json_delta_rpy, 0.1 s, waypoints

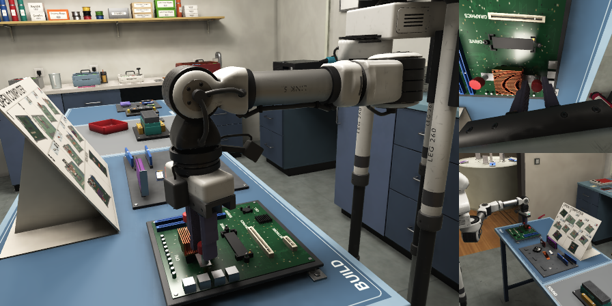R 750 400 54, 0 0 -100, -37 93 0, 24. Base. Camera 804 848 335, -21 -93 -30, -97 23 -5

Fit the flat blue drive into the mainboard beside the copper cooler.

{"arm": {"position": {"x": -0.3, "y": 0.7, "z": 4.5}, "rotation": {"roll": 0.0, "pitch": -0.2, "yaw": 0.5}}, "base": {"forward": -0.7, "left": -0.2, "turn_left": 0.0}}
